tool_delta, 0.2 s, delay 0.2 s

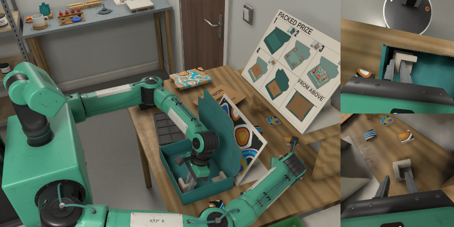R 372 978 889, 15 69 70, 98 -1 -20, 39. L 2 964 793, -30 95 -10, -33 0 94, 15. Base. Camera 1020, -5 62 79, 100 7 0

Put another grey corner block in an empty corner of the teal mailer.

R509500517500500500500 L495500519500500500485 B500500500
